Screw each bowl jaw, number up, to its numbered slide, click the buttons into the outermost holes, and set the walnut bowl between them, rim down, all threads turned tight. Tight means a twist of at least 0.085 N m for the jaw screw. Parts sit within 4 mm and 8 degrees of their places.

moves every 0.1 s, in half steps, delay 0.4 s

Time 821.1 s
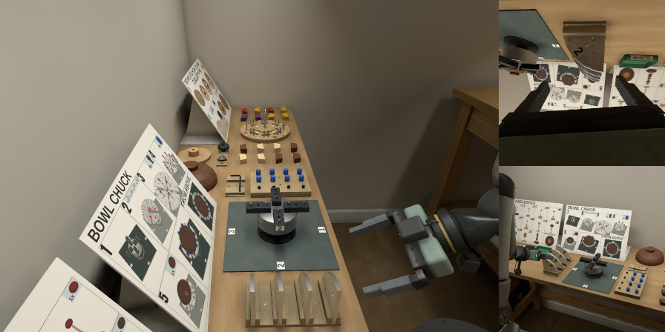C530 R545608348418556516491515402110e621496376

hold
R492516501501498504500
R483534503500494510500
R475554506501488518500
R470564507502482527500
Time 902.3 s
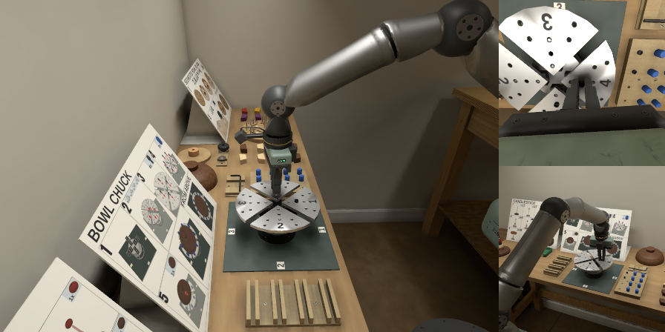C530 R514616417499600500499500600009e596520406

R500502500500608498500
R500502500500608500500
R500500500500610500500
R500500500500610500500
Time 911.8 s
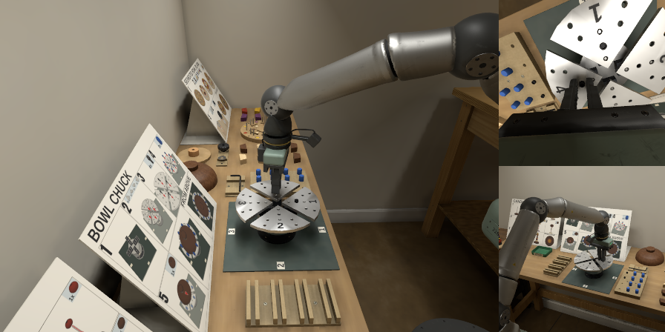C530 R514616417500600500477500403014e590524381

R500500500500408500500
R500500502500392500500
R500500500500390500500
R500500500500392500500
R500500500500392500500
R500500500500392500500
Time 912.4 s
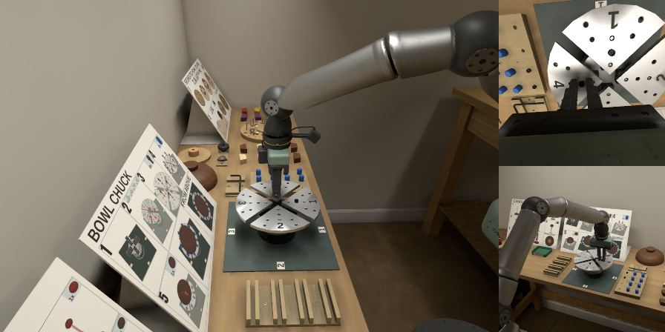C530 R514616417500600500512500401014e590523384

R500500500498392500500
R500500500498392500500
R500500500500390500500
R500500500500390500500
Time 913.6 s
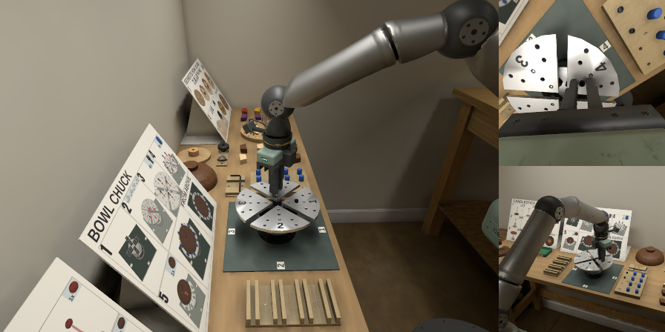C530 R514616417500600500549500587014e595520403

R500500500500392500500
R500500500500392500500
R500500500500392498500
R500500500500390500500
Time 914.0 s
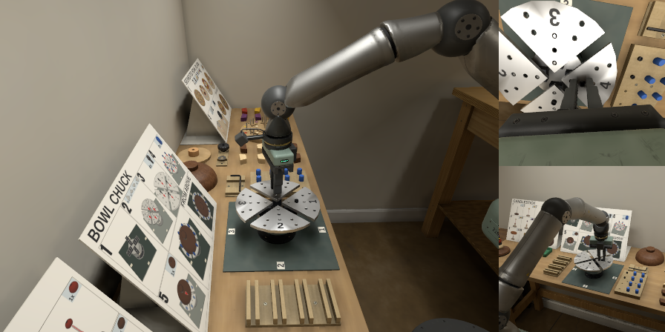C530 R514616417500600500468500595014e596521409

R500500500500390500500
R500500500500392500500
R500502500500392500500
R500500500500392500500e506516534
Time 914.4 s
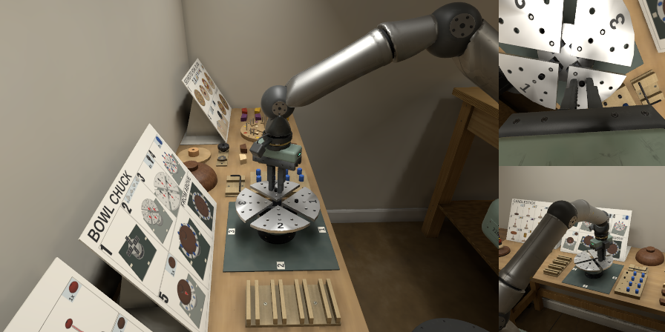C530 R514616417500600500408500540014e597522416

R500500500500392500500
R500502500500392500500
R500500498500396500500
R500500500500420500500
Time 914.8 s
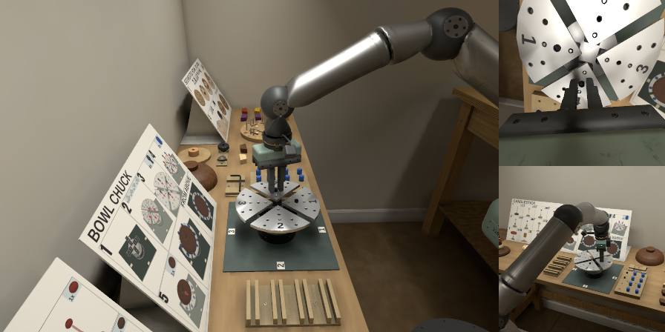C530 R514616418500600500409500458014e598525422

R500500500498448500486
R500500500498472500500
hold
hold
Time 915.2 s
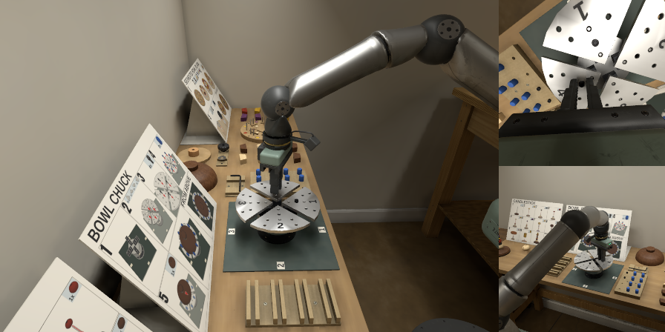C530 R514616417500600500469500405014e599529428

R500500500500546500500
R500500500500594500500
R500500500500608500500
R500500500502608500500
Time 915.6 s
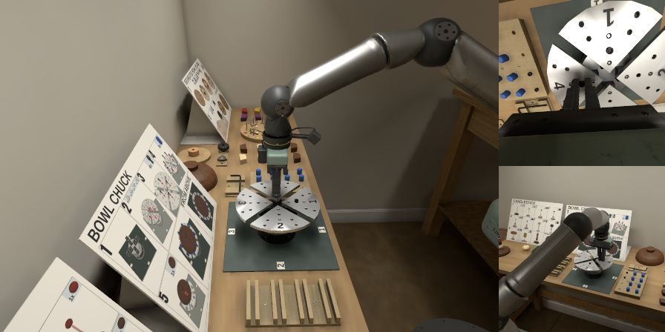C530 R514616417500600500495500400009e599530430

R500500500502608500500
R500500500500608498500
R500500500500608498500e495492479
R500500500500610500500
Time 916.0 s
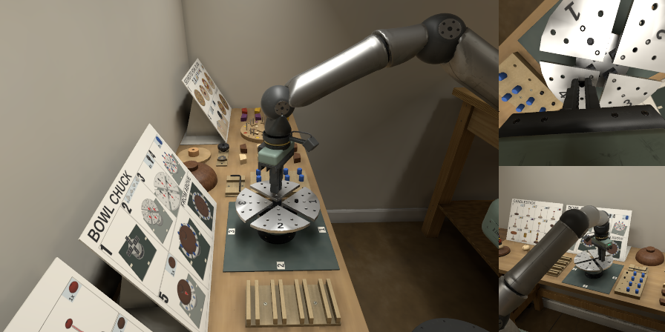C530 R514616417500600499442499419009e599527426

R500500500500610500500
R500500500500608500500
R500500500500608500500
R500500500500608500500
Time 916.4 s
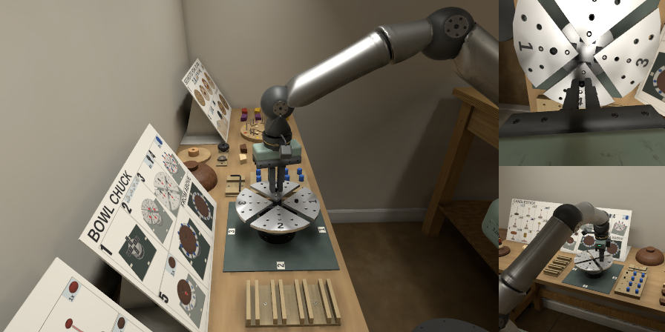C530 R514616417500600500401500488009e598524420

R502500500500608498500
R502500500500608498500
R502500500500608500500
R502500500500608500500
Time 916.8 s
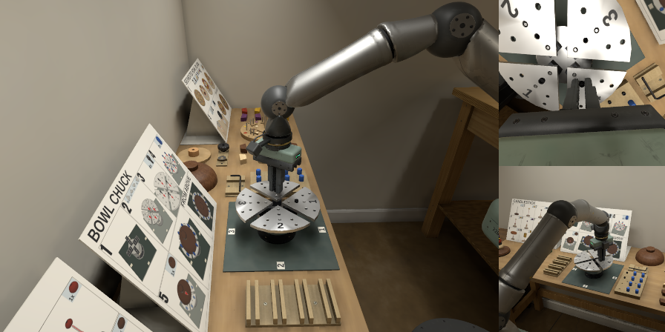C530 R514616417500600500425500566009e597522414

R502500500500608498500
R502500500500610498500
R502500500500608500500
R500500500500608500500
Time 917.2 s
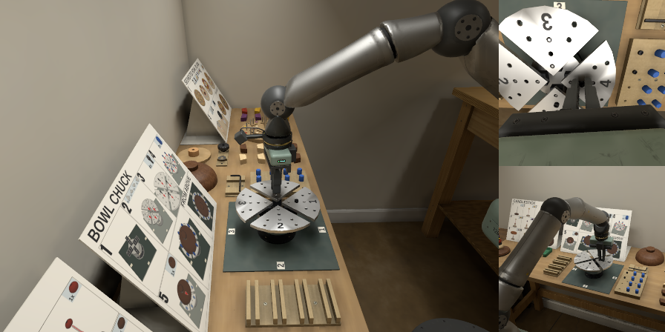C530 R514616417499600500499500600009e596520407

R500500500500608498500
R500502500500608498500
R500502500500608500500
R500502500500608500500
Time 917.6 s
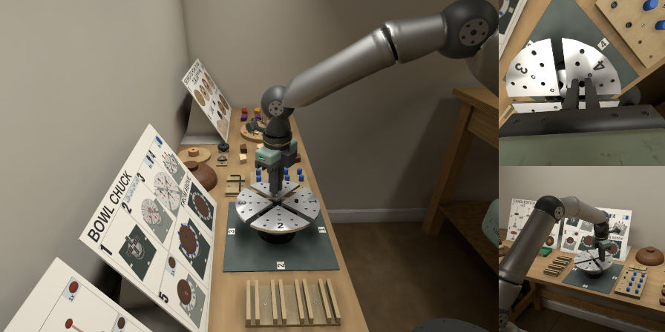C530 R514616418500600500573500568009e594520400

R500502500502608500500e496504477
R500502500502608500500
R500502500500608500500
R500502500500610500500
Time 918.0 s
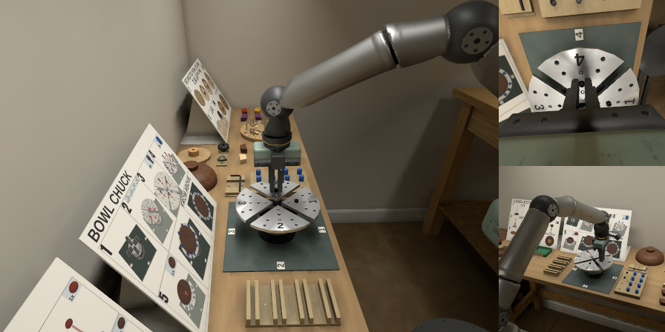C530 R514616418500600499600500491009e593521394

R500502500500608500500
R500502500500604500500
R500502500502580500500
R500500500502552500510
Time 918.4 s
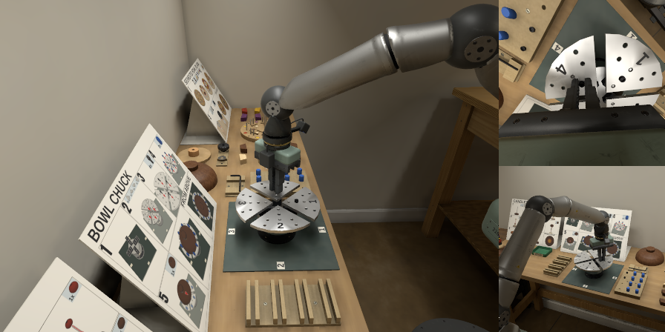C530 R514616418500600500560500420009e591522388

R500500500500528500505
hold
hold
hold
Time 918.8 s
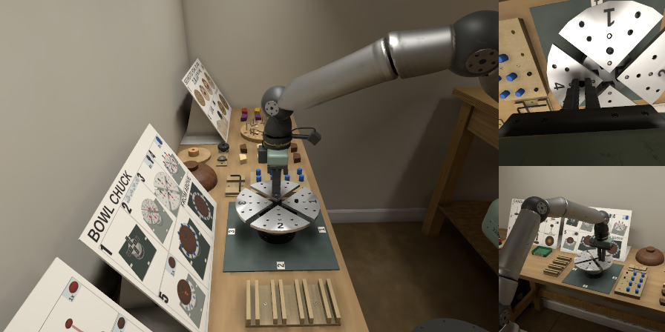C530 R514616417500600500490500401009e590524382

hold
hold
R500500500500454500500
R500500500500408500500
R500500502500392500500
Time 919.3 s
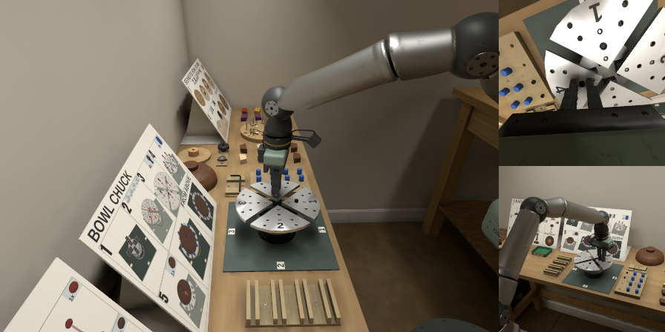C530 R514616417500600500477500403014e590524381

R500500500500392500500
R500500500500392500500
R500500500500392500500
R500500500500392500500
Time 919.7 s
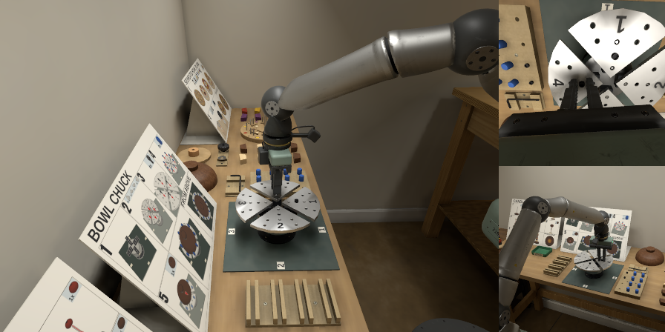C530 R514617417500600500522500402014e590523384

R500500500500390500500
R500500500500390500500
R500500500500392500500
R500500500500392500500
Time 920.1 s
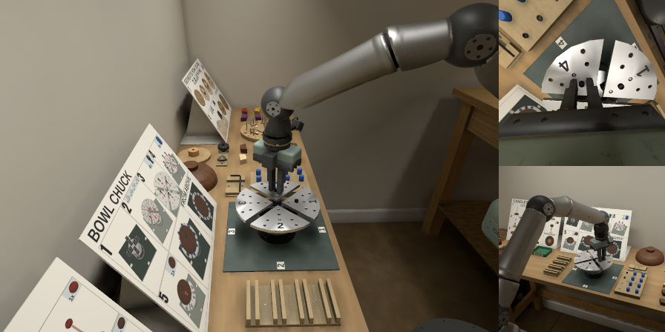C530 R514617417500600500587500451014e592521390

R500500500500392500500
R500500500500392500500
R500500500500392500500
R500500500500392498500
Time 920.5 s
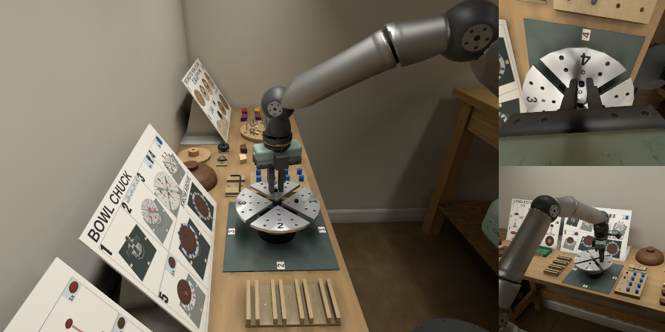C530 R514617417500600500595500533014e593520396

R500500500500392498500
R500500500500392500500e508504538
R500500500500392500500
R500500500500390500500
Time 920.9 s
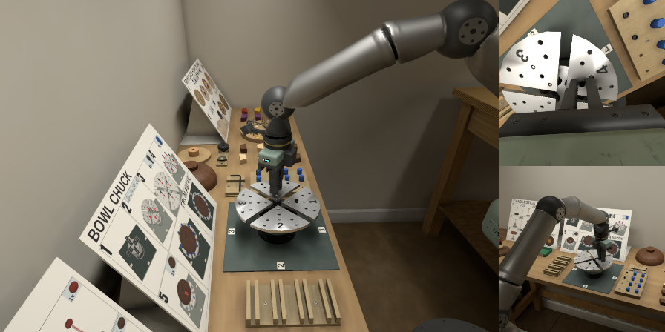C530 R514616417500600500539500592014e595520402

R500500498498392500500
R502502500500392500500
R500502502500392500500
R500500500500392500500
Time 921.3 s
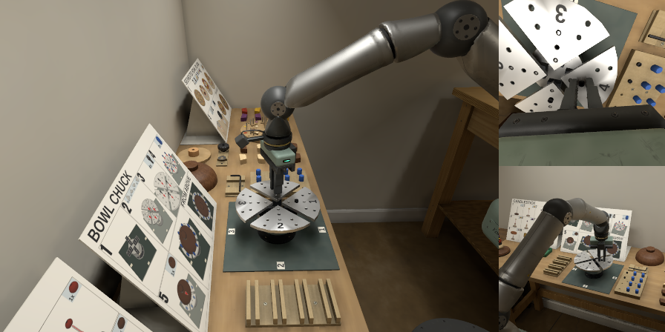C530 R514616417500600500458500591014e596521410

R500500500500392500500
R500500498500392500500
R500500500500390500500
R500500502500392500500
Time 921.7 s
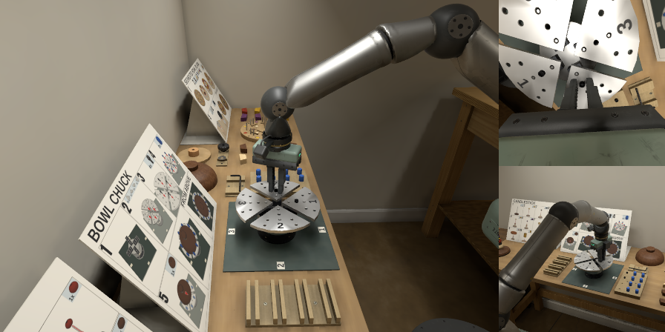C530 R514617417500600500405500530014e597523416

R500500500500392500500
R500500500500392500500
R500500500500396500500
R500502500498420500500
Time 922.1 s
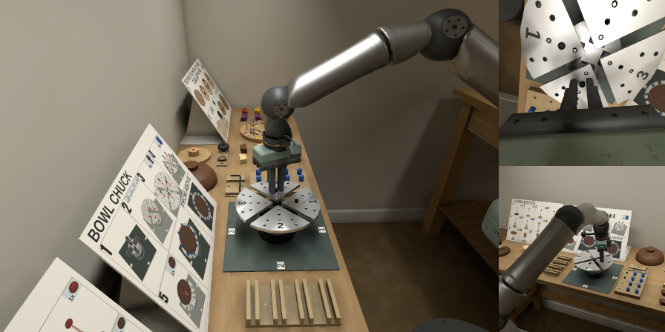C530 R514616418500600500414500449014e598525422

R500500500498448500486e503514519
R500498500500472500500
R500500500
hold
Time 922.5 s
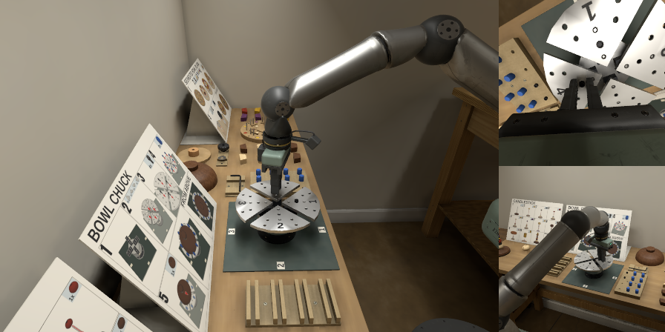C530 R514617417500600500476500403014e599528428

R500500500500500500500
hold
hold
hold
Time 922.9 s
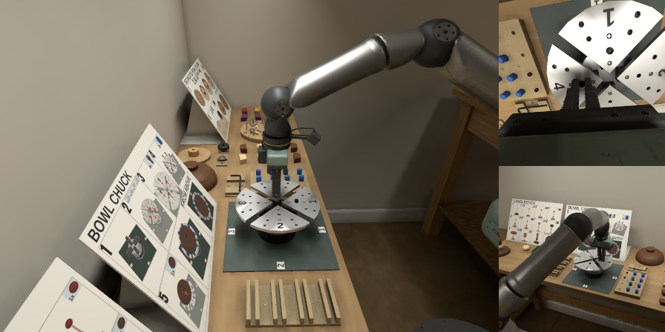C530 R514617417500600500495500400009e599530430

hold
R500500500500546500500
R500500500500594500500
R500500500500608500500
R500500500500608500500
R500500500502608500500
R500500500502608498500
R500500500500608498500
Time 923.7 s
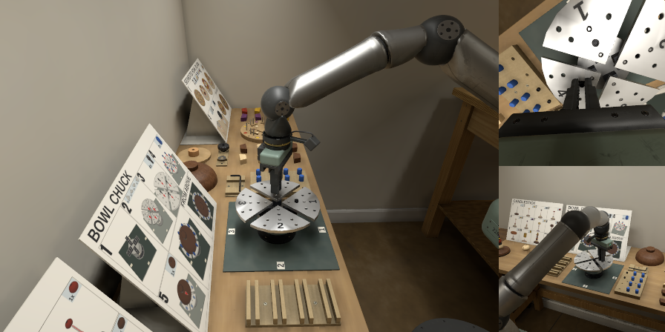C530 R514617417500600500451500413009e599528428

R500500500500608500500
R500500500500608500500e495490479
R500500500500608500500
R500500500500608500500
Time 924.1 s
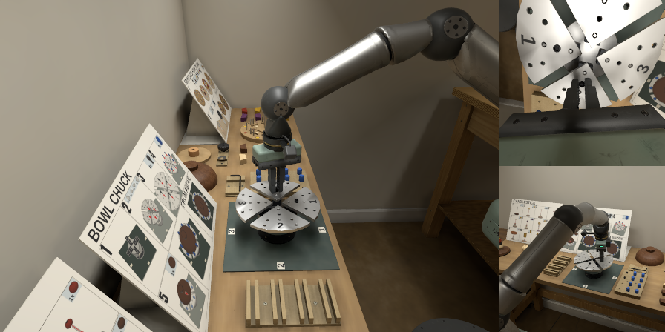C530 R514617417500600500402500478009e598525421

R502500500500610498500
R502502500500610498500
R502502500500608500500
R502502500500608500500
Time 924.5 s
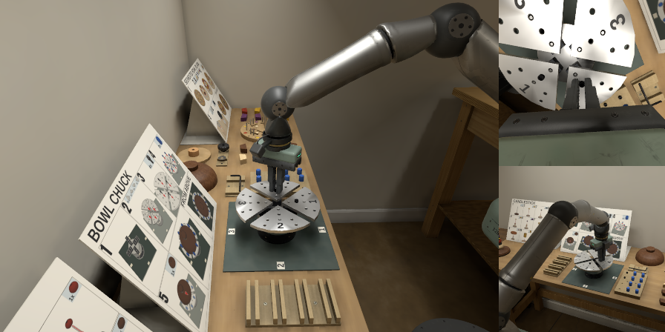C530 R514617417500600500418500558009e597522415

R502502500500608498500
R502502500500608498500
R502502500500608498500
R502502500500608500500
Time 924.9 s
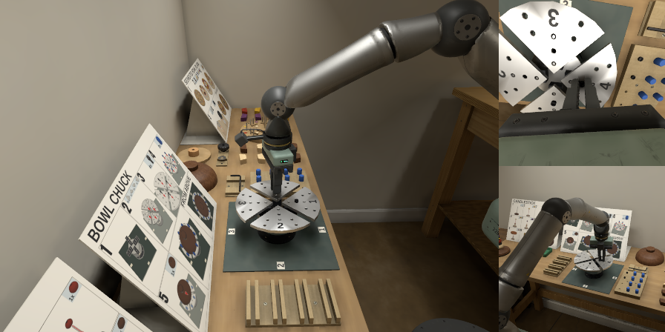C530 R514617417499600500489500599009e596520409

R502502500500608500500
R500502500500608498500
R500502500500608498500
R500502500500608500500e496502477
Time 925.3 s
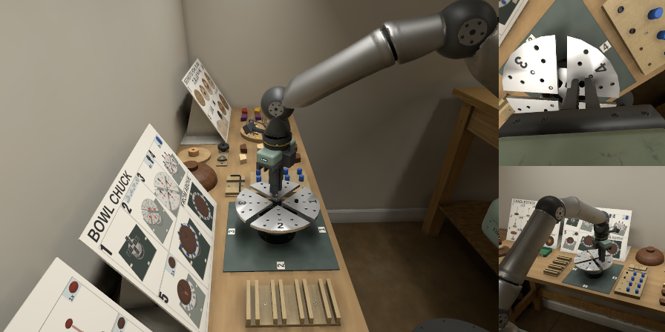C530 R514617418500600500566500575009e594520402

R500502500500608500500
R500502500500608500500
R500502500502608500500
R500502500502610500500
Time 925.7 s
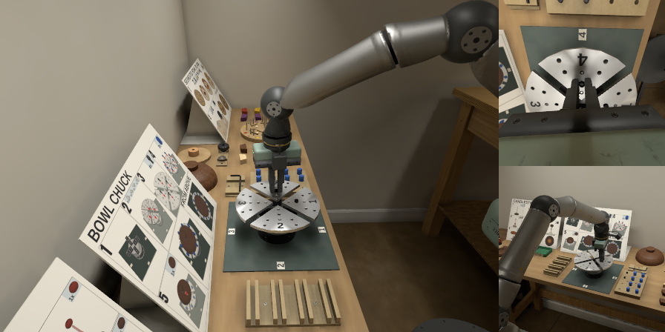C530 R514617418500600500600500501009e593520395

R500502500500610500500
R500502500500608500500
R500502500500604500500
R500502500500580500500
